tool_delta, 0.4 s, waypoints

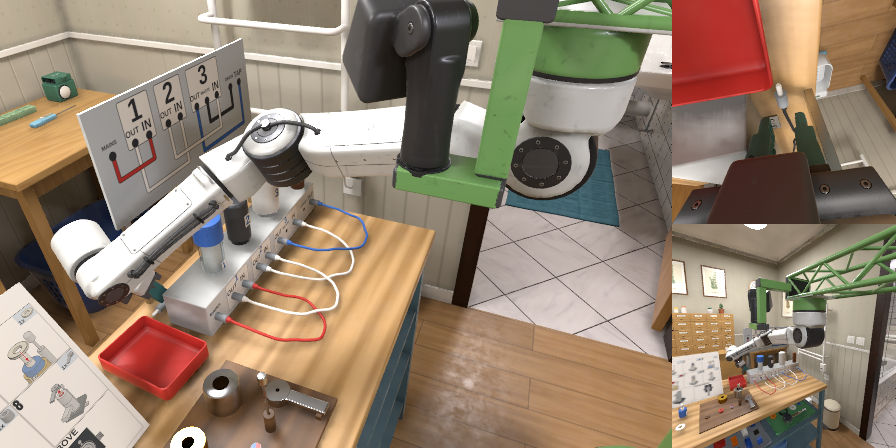R -363 651 681, 13 86 49, -93 -7 36, 26. Base. Camera 712, 0 58 81, 100 0 0

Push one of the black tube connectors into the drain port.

R514500538500500501500 B500500500
